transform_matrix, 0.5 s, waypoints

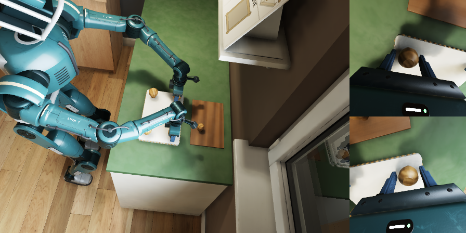R 593 -94 46, 1 0 -100, 3 -100 0, 60. L 589 125 45, 0 -1 -100, 2 -100 1, 60. Base. Camera 536 -688 1165, 4 52 -85, 99 9 11
right matrix: 1.000 0.028 0.009 0.593 0.028 -1.000 0.002 -0.094 0.009 -0.002 -1.000 0.046; gripper: 0.060
left matrix: 1.000 0.017 -0.002 0.589 0.017 -1.000 -0.008 0.125 -0.002 0.008 -1.000 0.045; gripper: 0.060
base: 0.000 0.000 0.000

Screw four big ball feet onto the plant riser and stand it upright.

right matrix: 1.000 0.006 0.010 0.590 0.006 -1.000 0.001 -0.096 0.010 -0.001 -1.000 0.047; gripper: 0.042
left matrix: 1.000 0.000 -0.002 0.591 0.000 -1.000 -0.008 0.123 -0.002 0.008 -1.000 0.047; gripper: 0.043
